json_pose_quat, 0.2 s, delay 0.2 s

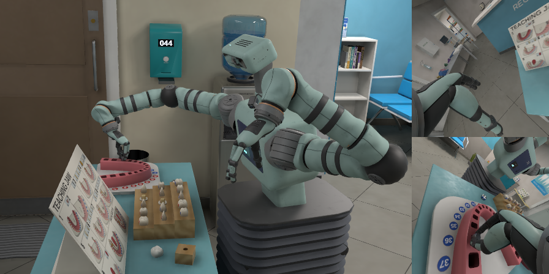R 485 -451 66, 0 -1 -100, -59 81 -1, 3, tips 13 28 104, 13 51 106, 5 37 56. L 317 448 360, 0 -1 -100, -86 -50 0, 81, tips 13 10 103, 18 -89 104, 3 -90 105. Base. Camera 668 1291 736, -28 -91 -32, -96 28 3
{"right": {"position": [0.485, -0.451, 0.066], "rotation": [0.000, 0.311, -0.950, 0.003], "gripper": 0.003, "thumb": [0.013, 0.028, 0.104], "index": [0.013, 0.051, 0.106], "middle": [0.005, 0.037, 0.056]}, "left": {"position": [0.317, 0.448, 0.360], "rotation": [0.002, 0.867, -0.499, 0.003], "gripper": 0.081, "thumb": [0.013, 0.010, 0.103], "index": [0.018, -0.089, 0.104], "middle": [0.003, -0.090, 0.105]}, "base": [0.000, 0.000, 0.000]}

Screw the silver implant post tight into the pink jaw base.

{"right": {"position": [0.486, -0.450, 0.066], "rotation": [-0.001, -0.067, -0.998, -0.001], "gripper": 0.000, "thumb": [0.014, 0.042, 0.098], "index": [0.016, 0.032, 0.098], "middle": [0.005, 0.037, 0.054]}, "left": {"position": [0.318, 0.448, 0.360]}}
